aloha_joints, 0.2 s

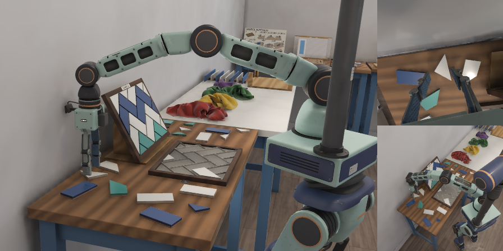R joints -40 67 7 46 -7 67 11, 524 463 46, -2 0 -100, 57 -82 -1, 62. Torso joints 399. Base. Camera -536 1175 554, 65 -70 -29, -72 -69 4
[-0.696, 1.172, 0.130, 0.807, -0.114, 1.178, 0.186, 0.45, 0.399, 0.000, 0.000, 0.000]

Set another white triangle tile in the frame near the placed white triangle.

[-0.697, 1.171, 0.127, 0.813, -0.118, 1.162, 0.189, 0.45, 0.399, 0.000, 0.000, 0.000]
